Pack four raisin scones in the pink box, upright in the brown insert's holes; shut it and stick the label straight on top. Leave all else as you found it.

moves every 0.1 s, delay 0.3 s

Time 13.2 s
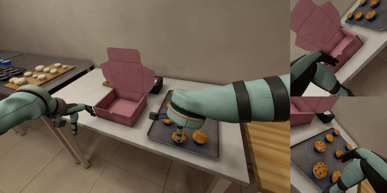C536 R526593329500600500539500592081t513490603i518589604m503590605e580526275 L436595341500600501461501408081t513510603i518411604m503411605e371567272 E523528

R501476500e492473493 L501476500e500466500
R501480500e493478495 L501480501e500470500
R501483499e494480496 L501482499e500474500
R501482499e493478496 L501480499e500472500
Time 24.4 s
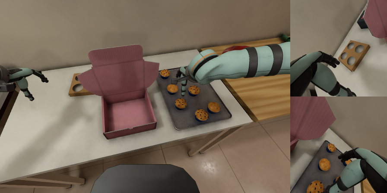C554 R537606344500600500499500600081t513490603i520589604m505590605e606539299 L401599332500600500489500401073t513503604i518419606m504417605e366543242 E500550

L516524539501515500500t500499500i500499500m500501500
L516523539501515500500t500508499i500495499
L515523539501515500500
L515523539501514500500
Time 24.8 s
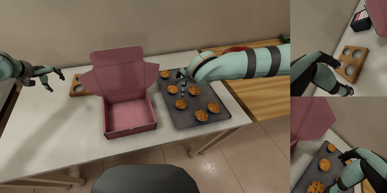C554 R538607344500600500499500600081t513490603i520589604m505590605e607540300 L406610349500600499469499405053t513490606i518427607m504422605e369565257 E500550

L514524538501514500500
L513523536501514501500
L511520532501512501500
L509514522501508500500
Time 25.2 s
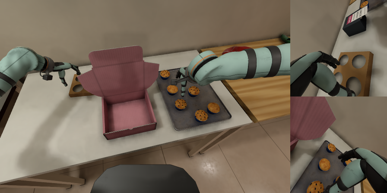C554 R537607344500600500499500600081t513490603i520589604m505590605e606540299 L412621366501600499448500414069t513501605i518420606m504419605e379579275 E500550

L506508512501505500500
L502503505
hold
hold
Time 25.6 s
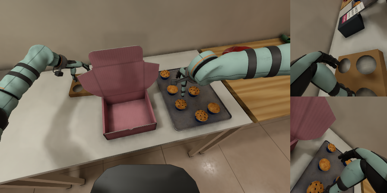C554 R537607343500600500499500600081t513490603i520589604m505590605e606540299 L416629379500600499435500424070t513502605i518419606m504419605e393583289 E500550

hold
hold
L501498499
L501502499
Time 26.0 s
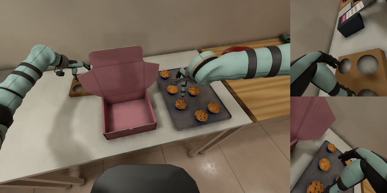C554 R537607344500600500499500600081t513490603i520589604m505590605e606540299 L417630380500600500434500425070t513502605i518419606m504419605e396584291 E500550

L500510498
L500517498
L500521498
L500521499
L500519499
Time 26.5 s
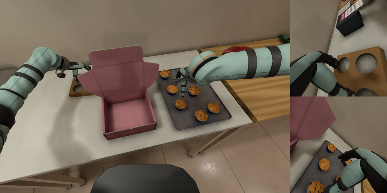C554 R537607344500600500499500600081t513490603i520589604m505590605e606540299 L416634380500600500434500425070t513502605i518419606m504419605e396585291 E500550

L500514498
hold
hold
L500498499
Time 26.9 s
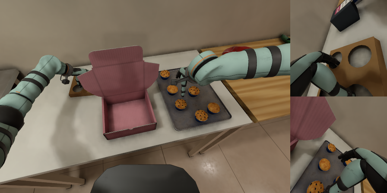C554 R537607344500600500499500600081t513490603i520589604m505590605e606540299 L416643380500600500434500425070t513502605i518419606m504419605e400588292 E500550

Lt500495500i500504500m500505500
Lt500489500i500509500m500511500
Lt500488500i500510500m500512500
Lt500489500i500510500m500512500
Lt500501500i500502500m500505500
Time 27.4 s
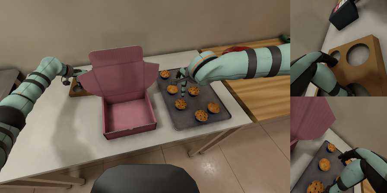C554 R537607344500600500499500600081t513490603i520589604m505590605e606540299 L416644380500600500434500425068t513501605i518420606m504420605e401589292 E500550

Lt499500500i500499500m500499500
Lt500495500i500502500m500499500
Lt500489500i500505500
Lt501488499i500507499m500504499
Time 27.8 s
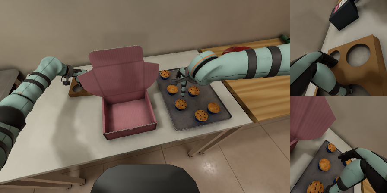C554 R537607344500600500499500600081t513490603i520589604m505590605e606540299 L416644380500600500434500425049t513493605i518429606m504433605e401589292 E500550

Lt501490499
Lt501490499i500508500m500506499
Li500507500
hold
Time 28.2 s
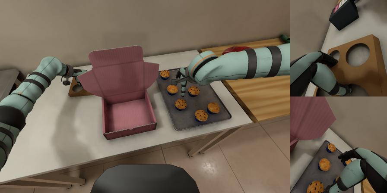C554 R537607344500600500499500600081t513490603i520589604m505590605e606540299 L416644380500600500434500425047t513490605i518429605m504432605e401589292 E500550

hold
hold
L501497498
L501496497
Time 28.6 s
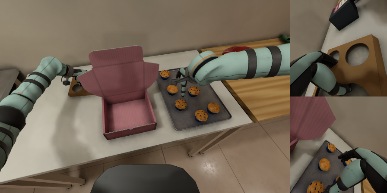C554 R537607344500600500499500600081t513490603i520589604m505590605e606540299 L416644380500600500434500425044t513489604i518430605m504435605e401589292 E500550

hold
hold
L501483499
L501467498
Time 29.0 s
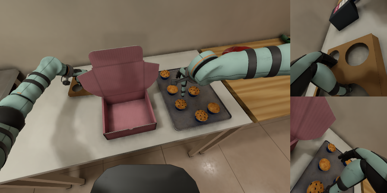C554 R537607344500600500499500600081t513490603i520589604m505590605e606540299 L416644379500600500434500424044t513489604i518430605m504435605e400589291 E500550

L500458490
L498455481
L497465467500499500500
L496477456500498499500
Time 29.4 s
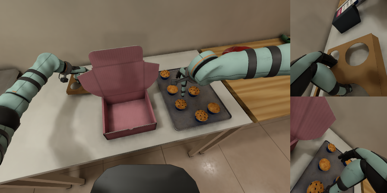C554 R537607343500600500499500600081t513490603i520589604m505590605e606540299 L416637379500600500434500425044t513489604i518430605m504435605e397587290 E500550

L496487450499498499500
L497494448499498499500
L496496447499498499500
L496496447499498500500
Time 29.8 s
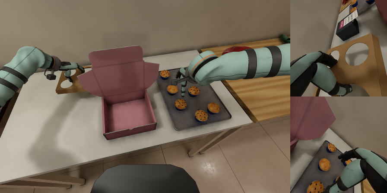C554 R537607343500600500499500600081t513490603i520589604m505590605e606540299 L415622366500600501436500423044t513489604i518430605m504435605e383582278 E500550

L496496447
L496496448499498499500
L499497448499498499500
L505497449500498500500t500490499m500502500e492470462
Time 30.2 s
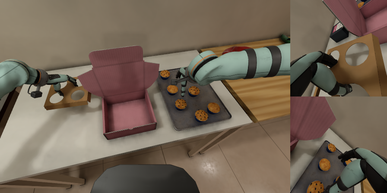C554 R537607344500600500499500600081t513490603i520589604m505590605e606540299 L413621343500600501439500421044t513489604i518430605m504435605e371576258 E500550

L519497456e496480473
L533497466499499500500e499492490
L543498482e501512509
L549500497499499499500e505532527
